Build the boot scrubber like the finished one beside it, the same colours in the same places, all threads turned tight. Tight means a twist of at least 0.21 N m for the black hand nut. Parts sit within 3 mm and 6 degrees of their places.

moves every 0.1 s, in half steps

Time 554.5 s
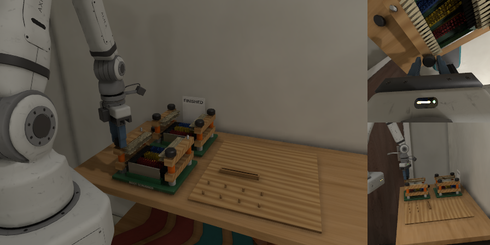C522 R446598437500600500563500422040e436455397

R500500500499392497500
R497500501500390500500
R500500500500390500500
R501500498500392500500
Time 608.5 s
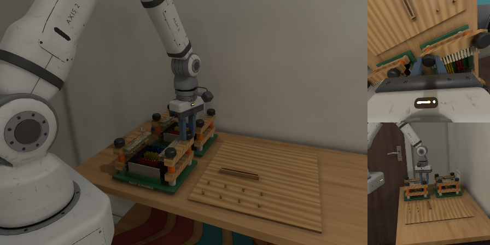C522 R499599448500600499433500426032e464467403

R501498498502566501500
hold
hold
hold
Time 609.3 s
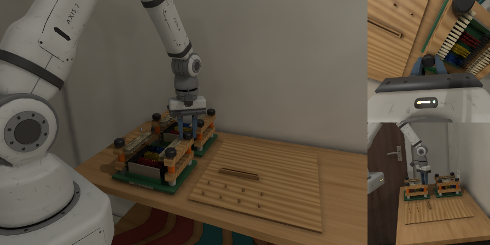C522 R499599448500600500400500492032e464466403

R498500499500526500500
hold
hold
R498498499500548500500
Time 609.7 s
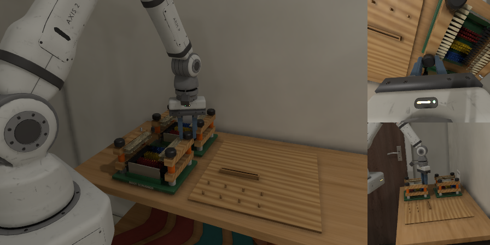C522 R499599448500600500400500497031e464466403

R498498499500588500500
R498500499500566500500
R498500499500524500500
hold
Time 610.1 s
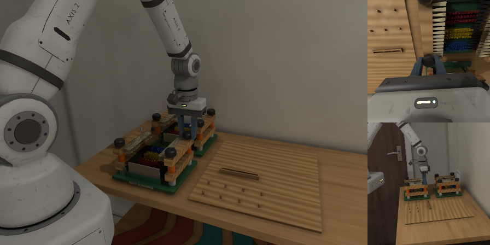C522 R499599448500600500407500537030e464466403

hold
R498498499500502500510
R498496499
hold
hold
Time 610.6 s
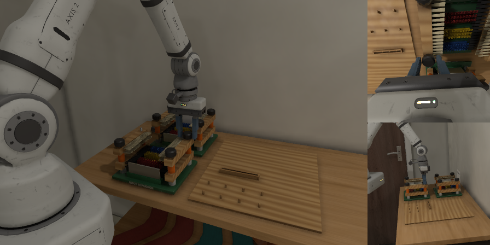C522 R499598448500600500407500538040e463466403

hold
hold
hold
R500478500
R500456500500498500500
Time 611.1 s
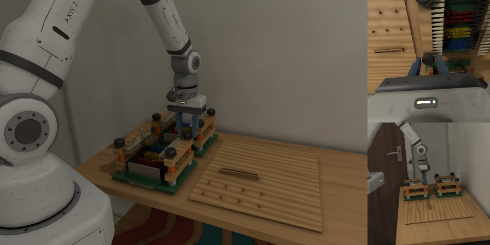C522 R499597448500600500408500538040e463465402

R498446499500486500500
R497446501500472500500
R493444506500456500500
R490438509500444500508
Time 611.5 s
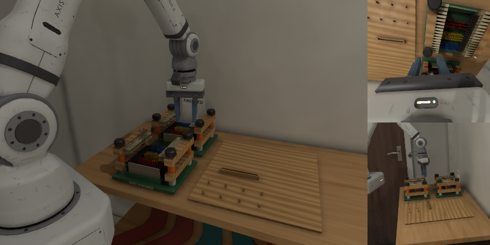C522 R498583449500600500401500513040e458460396

R481438514500436500500
R472444521498434499500
R462454532498434499500
R458464538500436500500
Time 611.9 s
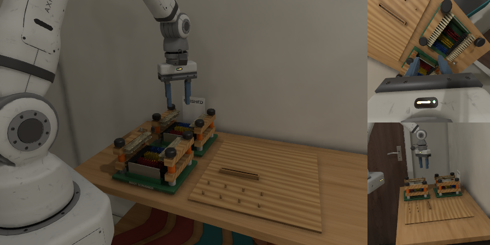C522 R491572454501600500406501465048e451456392

R455476544500436500500
R456486551500434500500
R459496556499434502500
R461504555499436502500
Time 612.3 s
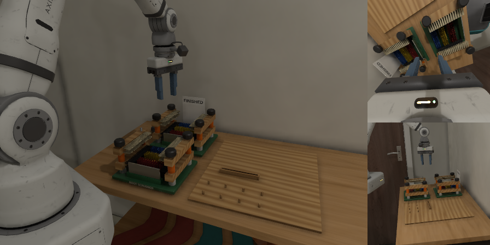C522 R483569464500600500430500428048e447457396

R465510557500436500500
R466514559500434500500
R470518561500434500500
R474520561502434501500
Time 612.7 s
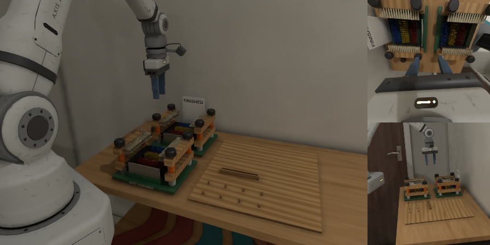C522 R475573478500600499479500402048e446461405

R477522560502436501500
R479524560500436500500
R480528561500434500500
R483530560502434501500
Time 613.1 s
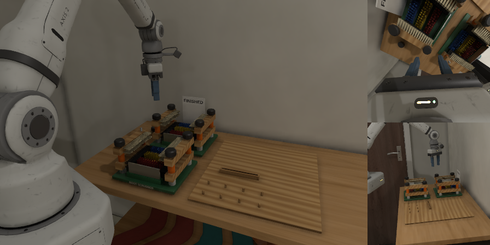C522 R470579491500600499528500404048e446469415

R484530558502434501500
R486532557501434498500
R488534558501436498500
R488536558500436500500
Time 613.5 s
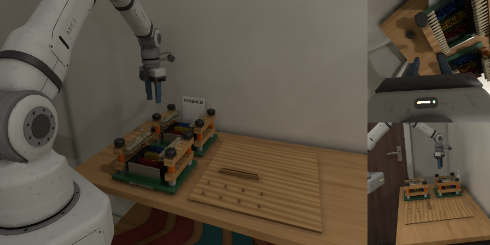C522 R467586504500600500570500429048e446478426

R489538556500434500500
R490542554502434501500
R491544551502434501500
R493546547501434498500
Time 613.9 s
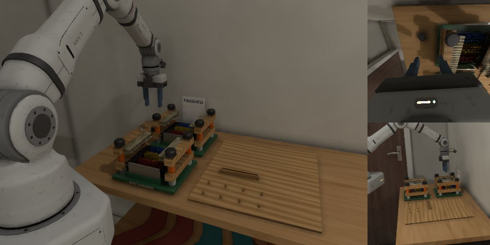C522 R465595516500600500596500471048e446490435

R492550544501436498500
R493554543500436500500
R496558535500434500500
R497560527502436501500
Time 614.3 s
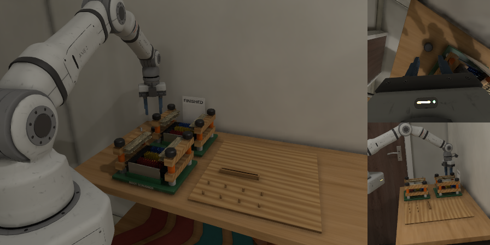C522 R463608524500600499598500520048e445504443

R497556518502442501500
R498550510501452498500
R500542504501470498500
R500532500502488501500
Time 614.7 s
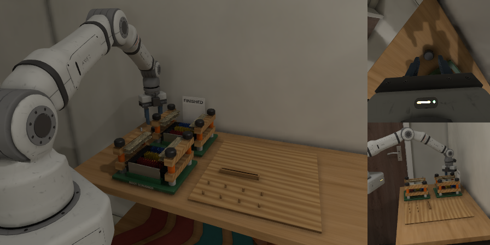C522 R463618526500600500588500548048e446513447

R501518498502496501500
hold
hold
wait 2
R500510500500502500500
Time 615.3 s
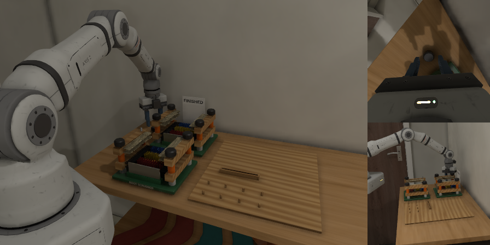C522 R463620526500600500587500549048e446514447

R500522500
R499528502500502500500
R499524502
R500518500
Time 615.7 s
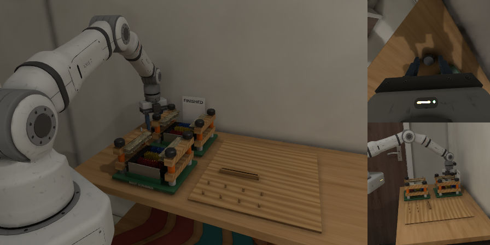C522 R463625526500600500588500548048e446518448

R500512500500500500460
R501508498500498500460
R501502498500498500460
R500500500500498500462
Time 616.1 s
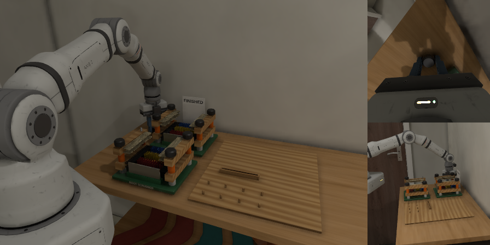C522 R463627526500600500587500548031e446519448

hold
R498500499
hold
hold
hold
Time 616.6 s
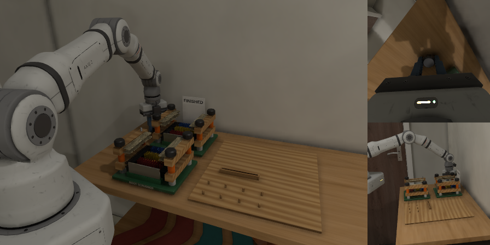C522 R463627526500600500587500549030e446519448

R500480500
R500458500
R501440498500494500500
R500432496500486500500
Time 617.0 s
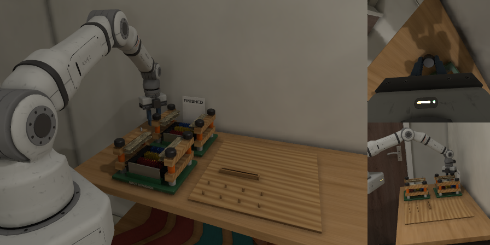C522 R463617526500600500586500552030e446514447

R498430488500472500500
R497432477498456499500
R496434459498446499500
R493436445500440500500
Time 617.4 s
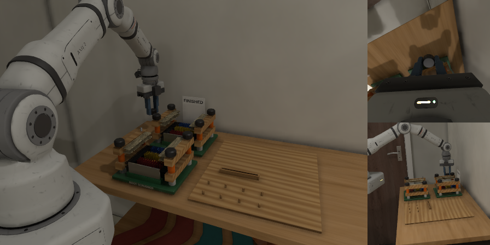C522 R462603520500600500563500578030e445500441

R490444431500438500500
R490452426498438499500
R490462422498438499500
R489468419500438500500
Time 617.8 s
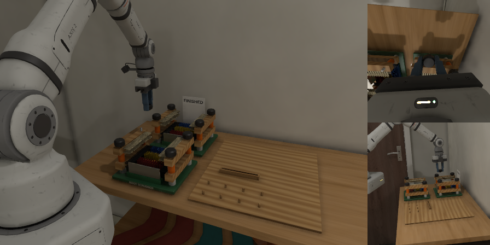C522 R460593503500600500521500598030e443482430

R490472417500438500500
R489476415498438499500
R489482415498440499500
R489488415498440499500
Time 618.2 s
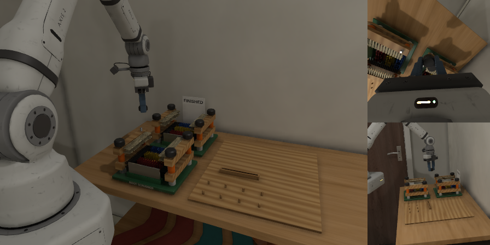C522 R458589487500600500481500598030e441469418

R489494413500438500500
R490498415500438500500
R492506423498444499500
R491514435498452499500
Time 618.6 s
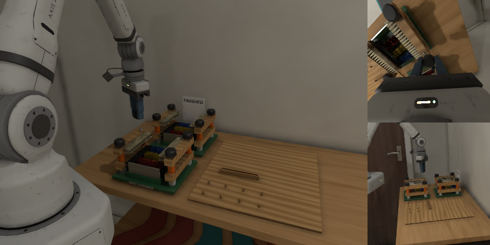C522 R456588469500600500440500580030e440461407

R494520458500464500500
R497518477500476500500
R499512491
R499504497
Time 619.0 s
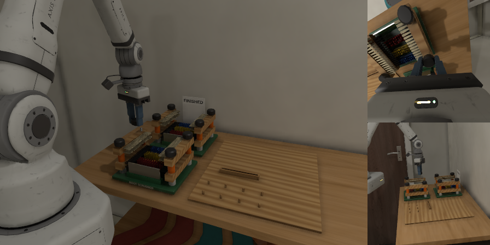C522 R456592462500600500425500567030e440461406

R500500500500500500500
hold
R501500503
R508502508
R514506513
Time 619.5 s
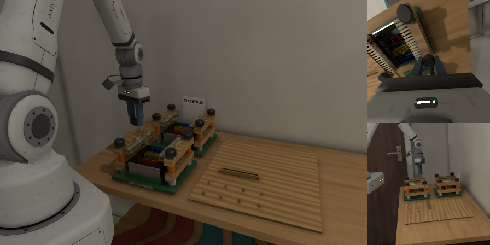C522 R456592463500600500425500567030e440461406

R517508516
R517508516
R509506508
R502508501
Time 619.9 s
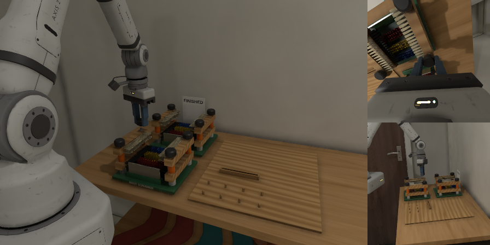C522 R459594466500600500425500567030e442463409

R496508498
R496508498
R497508497
R497508497
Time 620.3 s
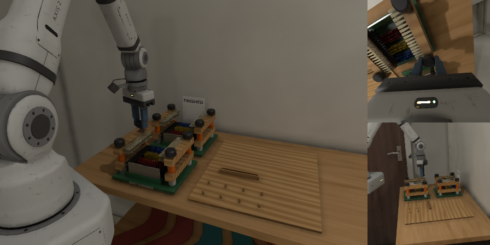C522 R459596466500600500425500567030e442464410

R498510499
R502510501
R502506501
hold
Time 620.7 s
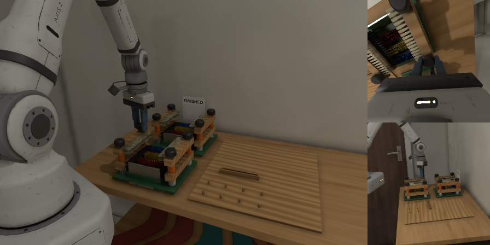C522 R459598466500600500425500567030e443465411

hold
R500502500500544500500
R500502500500588500500
R500502500500606500500
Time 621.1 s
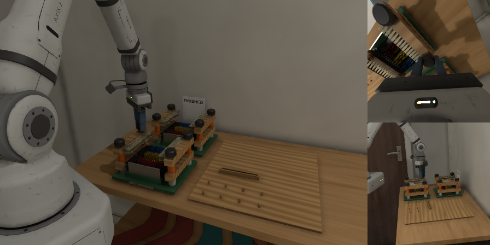C522 R459598466500600500450500587030e442465411

R500502500502608501500
R500502500501608503500
R500502500501608503500
R500500500502608501500
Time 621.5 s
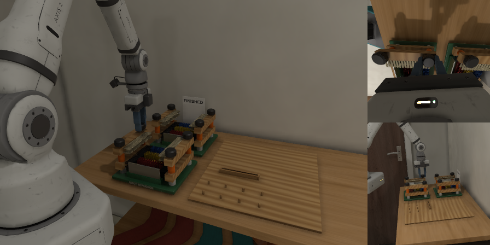C522 R459598466500600500537500593030e443465411

R500500500500608500500
R500500500500608500500
R500500500500606500500
R500500500502606501500
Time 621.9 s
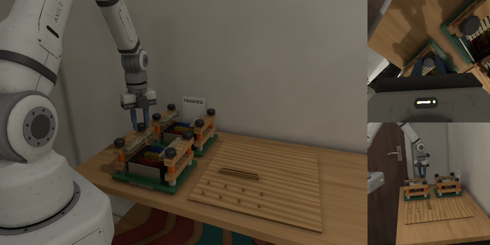C522 R459598466500600500589500546030e443465411

R500500500502606501500
R501500498500606500500
R501500498500608500500
R500500500501608503500
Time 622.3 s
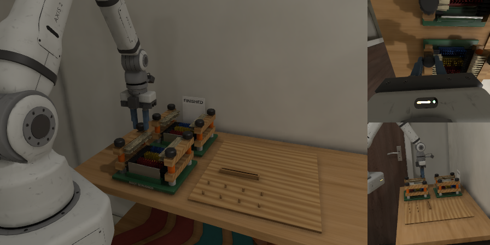C522 R459598466500600500591500459030e443465411

R500500500501606503500
R500500500502606501500
R500500500502608501500
R500500500501608503500
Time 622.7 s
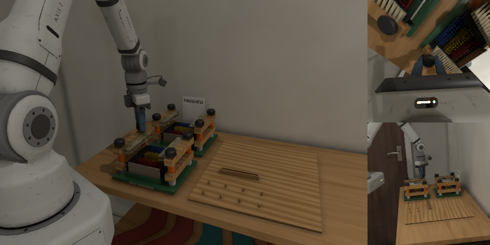C522 R459598466501600500543499410030e443465411

R498500499501606503500
R500500500502606501500
R500500500502608501500
R500500500502608501500
